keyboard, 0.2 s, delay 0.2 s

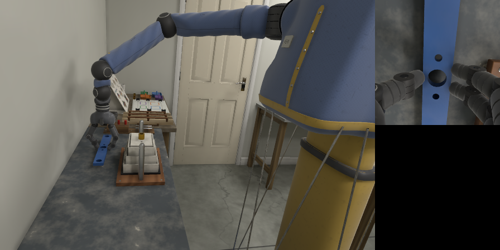R -365 510 1070, 0 100 0, 98 0 19, 36, tips 0 -30 176, 15 28 178, -15 28 177. Camera 551, 3 33 94, 100 -9 0

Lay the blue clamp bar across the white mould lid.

> d28 r40 s13 x15
